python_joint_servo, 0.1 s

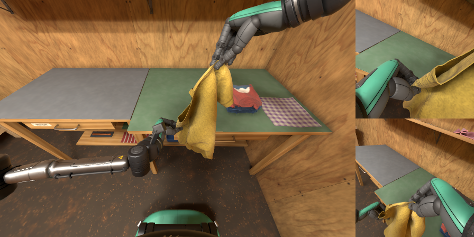R joints 94 64 -56 122 94 -69 45, 445 -101 1169, -2 40 -91, 92 38 14, 0, tips 17 41 124, 21 53 127, 3 47 125, -12 47 122, -28 49 109. L joints 56 49 -86 133 -14 -65 150, 445 -4 912, 42 -75 -50, -88 -48 -3, 0, tips 15 -37 125, 22 -49 125, 2 -50 126, -13 -47 122, -28 -49 110. Torso joints 243. Base. Head 0 40. Camera 139 0 1294, 68 0 -74, 0 -100 0
right.servo_j([1.645, 1.112, -0.977, 2.128, 1.635, -1.199, 0.783])
right.gripper.move(0.000)
right.move_thumb(0.017, 0.041, 0.124)
right.move_index(0.021, 0.053, 0.127)
right.move_middle(0.003, 0.047, 0.125)
right.move_ring(-0.012, 0.047, 0.122)
right.move_little(-0.028, 0.049, 0.109)
left.servo_j([0.974, 0.858, -1.501, 2.324, -0.252, -1.135, 2.626])
left.gripper.move(0.000)
left.move_thumb(0.015, -0.037, 0.125)
left.move_index(0.022, -0.049, 0.125)
left.move_middle(0.002, -0.050, 0.126)
left.move_ring(-0.013, -0.047, 0.122)
left.move_little(-0.028, -0.049, 0.110)
torso.move(0.243)
base.move(0.000, 0.000, 0.000)
head.move(0.001, 0.701)

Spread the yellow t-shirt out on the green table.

right.servo_j([1.644, 1.103, -0.987, 2.114, 1.611, -1.204, 0.788])
right.move_thumb(0.019, 0.072, 0.109)
right.move_index(0.019, 0.031, 0.116)
right.move_middle(0.005, 0.039, 0.120)
left.servo_j([1.066, 0.941, -1.485, 2.338, -0.097, -1.034, 2.491])
left.move_thumb(0.019, -0.071, 0.108)
left.move_index(0.018, -0.030, 0.116)
left.move_middle(0.005, -0.040, 0.120)
